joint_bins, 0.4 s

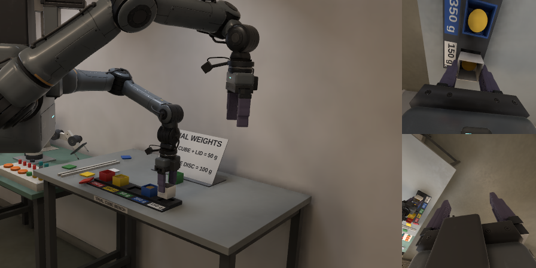R joints 133 6 -135 64 -78 54 136, 590 -152 420, 0 0 -100, 0 -100 0, 94. L joints 88 52 -109 100 -70 -5 89, 463 306 68, 0 0 -100, 75 66 0, 49. Torso joints 477. Base. Camera 290 -1176 595, 19 96 -20, 98 -19 5

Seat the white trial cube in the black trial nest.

128 128 128 128 128 128 128 255 126 127 128 126 130 127 127 105 128 128 128 128
